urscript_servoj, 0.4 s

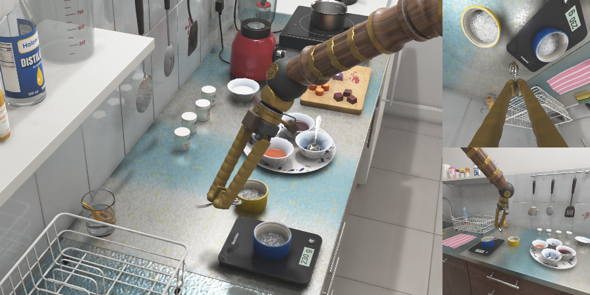R joints -21 20 111 44 49 -106, 682 428 985, -6 53 -84, -99 -13 -1, 4. Camera -357 951 1951, 73 -37 -58, -44 -90 2
servoj([-0.3611, 0.3442, 1.9429, 0.7603, 0.8588, -1.8510])
rq_move(247)

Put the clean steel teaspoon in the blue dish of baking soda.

servoj([-0.2690, 0.2502, 2.1720, 1.0809, 0.9042, -2.1736])
rq_move(255)
